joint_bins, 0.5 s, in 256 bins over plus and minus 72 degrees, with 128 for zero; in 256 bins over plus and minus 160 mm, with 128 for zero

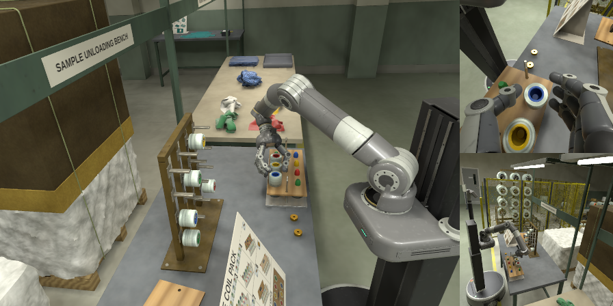R joints 44 58 -33 77 -14 133 -140, 331 -377 146, -7 77 -63, 99 10 2, 60, tips 0 -40 175, 30 33 177, 0 43 179, -30 38 178. Torso joints 761. Base. Camera 591 766 902, -5 -87 -50, -99 9 -5

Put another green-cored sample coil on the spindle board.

113 117 114 151 144 147 166 113 128 129 128 128 129 128 128 125 128 128 128 128 128 128 128 128
